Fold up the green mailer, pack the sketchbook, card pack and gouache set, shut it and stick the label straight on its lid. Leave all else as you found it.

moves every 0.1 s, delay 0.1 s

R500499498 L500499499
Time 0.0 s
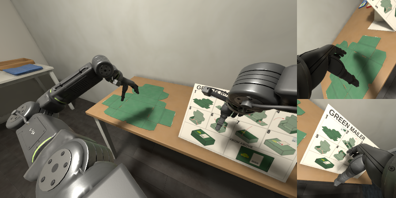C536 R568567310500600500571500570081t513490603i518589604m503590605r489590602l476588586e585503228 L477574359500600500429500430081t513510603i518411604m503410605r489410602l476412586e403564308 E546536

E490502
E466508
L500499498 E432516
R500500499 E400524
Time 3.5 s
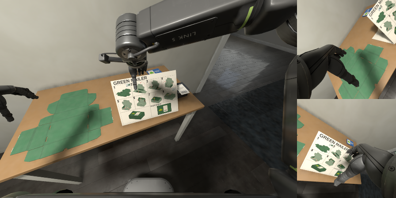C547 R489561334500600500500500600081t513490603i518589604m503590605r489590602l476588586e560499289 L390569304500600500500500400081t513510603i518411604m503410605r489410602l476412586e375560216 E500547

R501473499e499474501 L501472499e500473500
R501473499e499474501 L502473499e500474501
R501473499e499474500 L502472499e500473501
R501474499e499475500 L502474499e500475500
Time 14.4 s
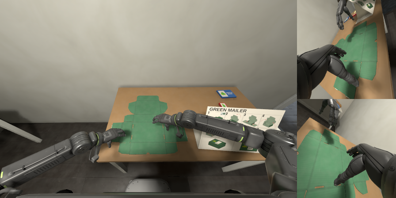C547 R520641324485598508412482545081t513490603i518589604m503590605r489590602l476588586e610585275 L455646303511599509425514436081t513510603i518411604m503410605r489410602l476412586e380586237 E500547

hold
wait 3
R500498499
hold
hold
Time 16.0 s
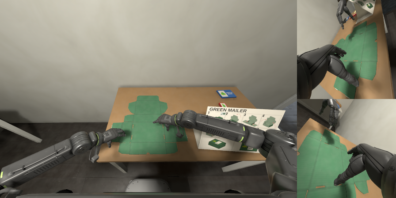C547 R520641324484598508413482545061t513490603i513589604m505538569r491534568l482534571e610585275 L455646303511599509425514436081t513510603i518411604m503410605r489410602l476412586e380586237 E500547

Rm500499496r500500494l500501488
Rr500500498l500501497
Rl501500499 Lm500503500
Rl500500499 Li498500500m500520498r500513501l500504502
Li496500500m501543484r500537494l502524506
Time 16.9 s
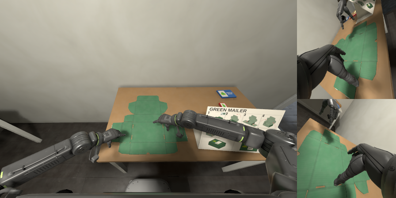C547 R520641324484598508413482545061t513489603i513589604m505537563r491534555l482532551e610585275 L455646303511599509425514436062t513510603i514411604m505461574r491463577l481460581e380586237 E500547

Lm500501496l500499488
R500500499t500502500i500499500 L501500499t500499500i500501500r500500496l500499495
R493512503500500499500t500505501i500496501 L500508500500501500500t500493501i500507501
R484527508500499498500t500505501i500495501 L498519501500503501500t500490499i500511496
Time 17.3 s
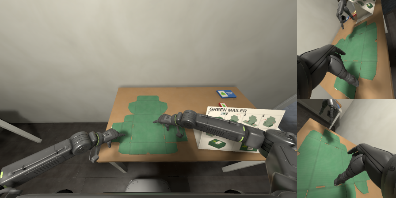C547 R520641324484598508413482545060t513490603i513589604m505537563r491534555l482532551e610585275 L455646303511599509425514436060t513510603i513412604m505463564r491467558l482468552e380586237 E500547

R477540513500498498500t500507499i500491497 L497528503500504501500t500487494i500515489
R474546515500497498500t500507497 L496532504500504501500t500487488i500513487
R474548515500497498500t500507495i500494494 L496532504500504500500t500490488i500510491
R476549513500497498500t500505494i500496494 L497532502500504500500t501490492i500503496
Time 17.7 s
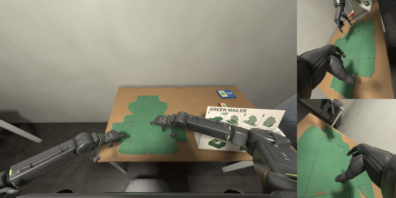C547 R514653328486599507411484544047t513498603i513578603m505537563r491534555l482532551e602591279 L455654304511599508422514438037t513496599i513429595m505463563r491467556l482467550e382589238 E500547

R481550509t500505493i500495494 L498532502500503500500t500496496i500503499
R486551505t500505493i500495494 L499532501500502500500t500497499i500504500
R492541502t500505493i500495494 L500532501t500498500i500501500
R497526501t500505495i500496496 L501531500t500493499i501506499m500500498r500499498l501500499
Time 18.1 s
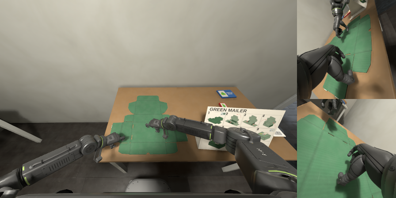C547 R507670331487599506410486541037t513505595i513572595m505537563r491534555l482532551e590598284 L454666305511599508420514442026t513488591i513434592m505463563r491467556l482467550e385593240 E500547

R500513500t500505497i500496498 L502523500501501501500t500497500i500501500m500500499r500500499l501500500
R501511499t500505500i500496500 L502513499t500497499i501506499r500500499
R499512499t500505500i500495500 Lt500503500i500499500m500500501r500500501l500500501
R499514500t500505500i500495500 Lt500502500
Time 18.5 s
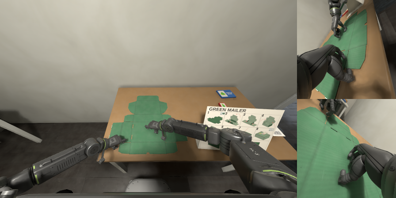C547 R506676333488599506410487542028t513511590i513567591m505537563r491534555l482532551e586600285 L454674306511599508419514443020t513483590i514438591m505463562r491466555l482467549e387598243 E500547

Ri500495500 Lt500501500
R498514499i501495500
Ri501495500
Rt499504501i500495500
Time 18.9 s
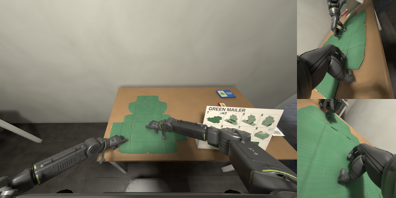C547 R506676334490599506410488542023t514513590i514561592m505537563r491534555l482532551e585600286 L454675307511599509419514443022t513485590i514437591m505463563r491466556l482467550e387598244 E500547

Ri500495500
Rt499498501i501495500
Ri501495500
Ri501495500
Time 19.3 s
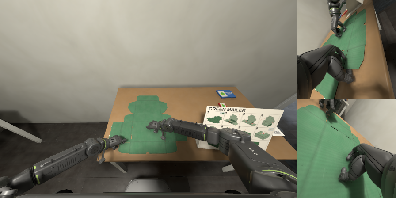C547 R506676334490599506410488542017t514516589i514555592m505537563r491534555l482532551e585601286 L454675307511599509419514443022t513484590i514437591m505463563r491466556l482467550e387598244 E500547

Ri500495500 L499501504
Ri500495500 L498502505
Ri501495500
Ri501495500 L499501504
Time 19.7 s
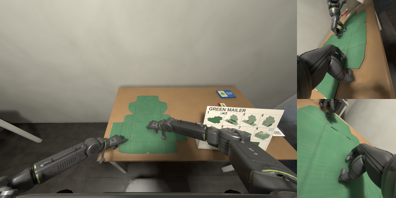C547 R506676334490599506410488542016t513515590i515550592m505537563r491534555l482532551e585601286 L454675307511599509419514443022t513484590i514437591m505463563r491466556l482467550e387598244 E500547

Ri501495500
Rt500501501i500498499
Rt500508499i501493495m500500498r500500499l501501498
Rt501516497i502488491m500500497r500500497l501500498
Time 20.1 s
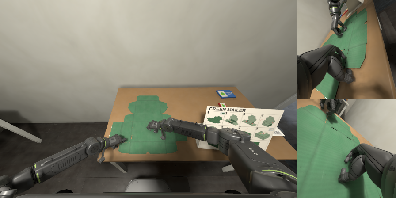C547 R506676334490599506410488542013t514515590i516544592m505537563r491534555l482532551e585601286 L454675308511599509419514443022t513484590i514437591m505463563r491466556l482467550e387598244 E500547

Rt502522494i504483487l501500498
R497510498500499502500t503519495i503486490m500500497l501500498
R497509498t503519494i502491495r500500498l501500498
Ri503490492m500500497r500500498l501500498
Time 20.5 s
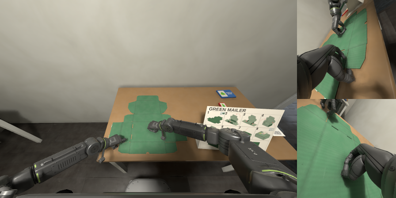C547 R506677333490599506410488542000t513527586i518535587m505537560r492534553l482533548e585601286 L453675307511599508419513443022t513484590i514437591m505463563r491466556l482467550e387598244 E500547

Rt504517494r500500498l500500498
Rt504517492i503489490m500500497r500500498l500500498
R498507499t504516492r500500498l500500498 L500504501499499499500
R498506499i503490490m500500498r500501498 L502508500
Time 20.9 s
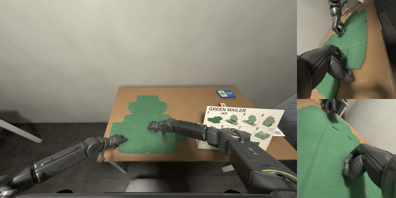C547 R506677333489599506410487541000t512529587i517536588m505537556r492533550l482533546e585601286 L453675307511599508419513443022t513484590i514437591m505463563r491466556l482467550e387598244 E500547

Rm500500498r500501498l500501498 L504508500
L506505500
Ri503490490m500501498r500501499 L508502500
Rl500501499 L510501500500500499500
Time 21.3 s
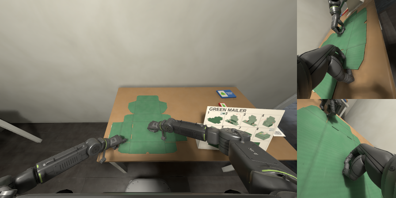C547 R506677333488599506410487541000t512530587i517537588m505537554r492534548l482534544e585600285 L454677307511599508420513442022t513485590i514437591m505463563r491466556l482467550e388599244 E500547

Rt504514492r500501499 L511497500503500495500
Ri503490491 L510492499506500490500t504498500
Rt504513492i503491491r499501499l500501500 L508487499509501486500e490486504
R500505498t504510494i503493493m500501498r499501499l500501499 L505485499510500486500t504497499e492491496
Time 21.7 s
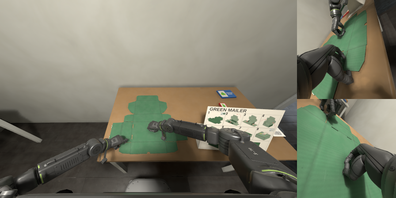C547 R506677333488599506410487541000t512531587i517537587m505538553r492535547l482535543e586600285 L458676307515598510420518443024t511487591i514437591m505463563r491466556l482467550e389599243 E500547

Rt504511493i503492492 L503484501511499486500t504497499e502506477
Rt504512492i504491491r500501499 L505481500512498484500t504496499e514521457
Rt504511493m500500501 L506477500512499483500e521527450
Rt504508495i504493494m501500500r500501499 L509476499510499486500t503495499e518520461
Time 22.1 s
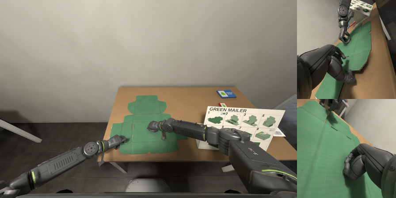C547 R506677333488599506410487541000t512532586i517538587m505539551r491536546l481535542e586600285 L459670307532593521425538446024t513487591i514437591m505463563r491466556l482467550e388599238 E500547

Rt503504497i502497497m500501499r500501498l500501499 L507481500507499492500e509509478
Rt503499500i502502500m500501498 L495492500501499499500
Rt502493502i501506503l500501499 L483505501497499504500
Rt502492503i501507504m500499501r500500501l500499501 L479519501495500508500
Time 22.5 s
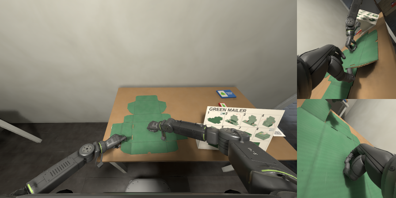C547 R506677333488599506410487541000t511532586i517538587m505539550r491537545l481536541e585601285 L460663307541586529430551450021t516483590i514437591m505463563r491466556l482467550e391603229 E500547

Ri500505504m500498504r500499503l501498503 L484528501494500508500t499501500
Rt502499502i500497499m500498505r500498504l501498504 L493529500496500506500t498502501
Rt503508497i501488492m500499504 L502523499
Rt504515493i502483487m500500501r500500501l501500501 L510513499t498502500
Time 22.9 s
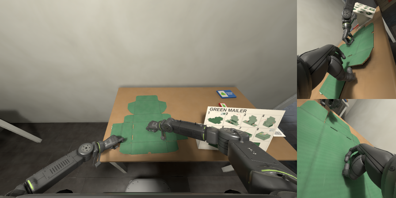C547 R506677333489599506410487541000t512529586i518543590m505537553r492536547l482535543e586601285 L455671307535591523426542447020t515483590i514437591m505463563r491466556l482467550e391602232 E500547

Rt504514493i502487490r500501499l500500499 L514505499t499501500
Ri503487490m500501498 L516501500
Rt505514493i504486490 L518497500
Rl500501499 L518488500
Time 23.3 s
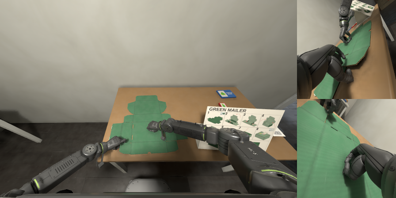C547 R506677333488599506410487541000t512532586i517540588m505537554r492536548l482534544e585601285 L458674307533592523426540446022t512485591i514437591m505463563r491466556l482467550e392604234 E500547

L520480501500500500500e486482526
Ri504486489 L521478501499501502500e480468547
Rr500500499 L519481500497501503500e481458563
Rt505515492 L515484500496500504500e488453571
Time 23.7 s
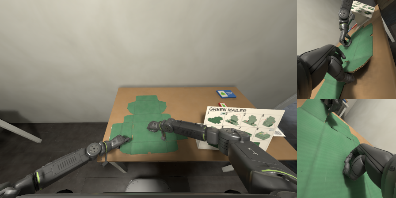C547 R506677333488599506410486541000t512532587i517539589m505538553r492536548l481535543e585601285 L465669307532592523425540447022t513485591i514437591m505463563r491466556l482467550e388599242 E500547

L513486499494499507500e498451574
L517488500491499511500e512452579
L522492500489500515500e525457578
Ri503485488 L527497499489500516500
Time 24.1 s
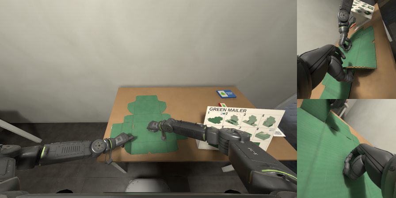C547 R506677333488599506410486541000t512532587i517539589m505538553r492536547l481535543e586600285 L471664307527595518424532444022t513485591i514437591m505463563r491466556l482467550e387584266 E500547

L530503499492501513500
L531508498495501508500
L531513499
L529519499t505498499
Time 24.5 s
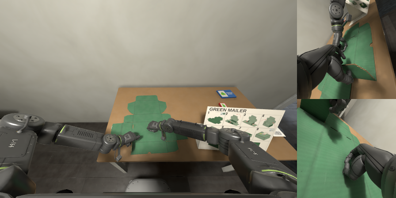C547 R506677333488599506410486541000t512532587i517539589m505538553r492536547l481535543e585601285 L479664307512599508420515442025t510486591i514437591m505461564r491466556l482467550e398576287 E500547

L525524500t507497499m501504497
L519528499t508496499m501505496
L514522499m500502498
L508513498
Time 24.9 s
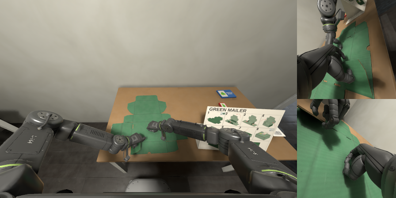C547 R505677333487599506410486541000t512532587i517539589m505538553r492536547l481535543e585601285 L487671307511599507420513442022t515485590i514437591m505464562r491466556l482467550e407582291 E500547

Lm500499501
L502501499t500500501m500499501
L498494499t499501501
L490482500t498501501
